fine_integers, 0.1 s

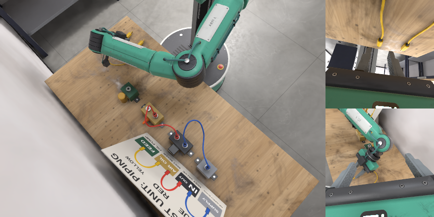R 479 -99 1181, 53 70 -48, 84 -37 39, 110. L 458 1 930, -63 -7 -77, 12 -99 -1, 36. Base. Camera 734 588 1797, -18 -28 -94, -72 69 -7
47904,-9901,118081,-19425,-16015,-14513,11000,45793,94,93033,29229,1724,-10424,3602,0,0,0

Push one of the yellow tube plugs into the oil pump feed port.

47872,-9929,118076,-19421,-16027,-14526,11000,44924,-539,92458,29204,1655,-10436,3602,0,5,3
